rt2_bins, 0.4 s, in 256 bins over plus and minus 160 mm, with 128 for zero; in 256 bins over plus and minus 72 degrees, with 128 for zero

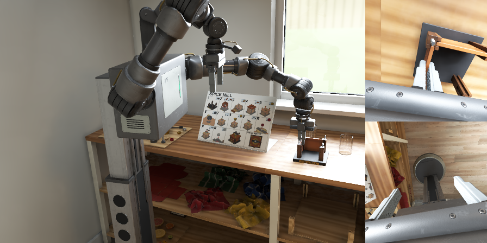R 317 -18 468, 0 0 -100, 0 -100 0, 110. L 633 421 78, 0 0 -100, 99 -16 0, 5. Base. Camera 609 -1219 755, -32 89 -33, 95 32 -6

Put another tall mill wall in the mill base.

0 128 128 128 128 128 128 0 128 128 128 128 128 128 200 128 128 128
